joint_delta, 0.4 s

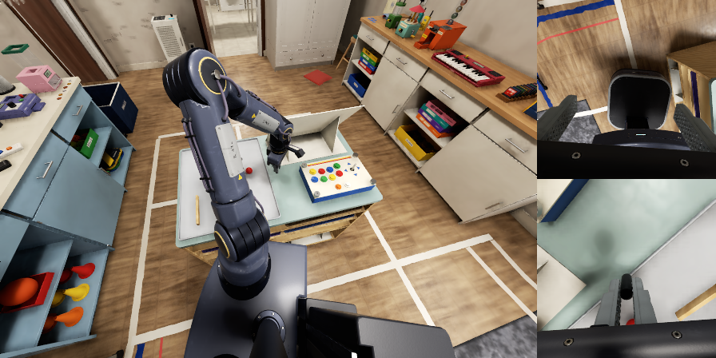R joints 43 22 -71 114 40 45 63, -2 -546 125, 0 0 -100, 31 95 0, 12. L joints -23 17 2 86 -19 86 28, 425 131 376, 0 0 -100, 0 -100 0, 110. Torso joints 474. Base. Head -83 57. Camera -20 -71 755, 7 -55 -83, -99 -12 0

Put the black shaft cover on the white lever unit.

R759550577389550597348488 L500500500500500500500500 B500500500 E501500
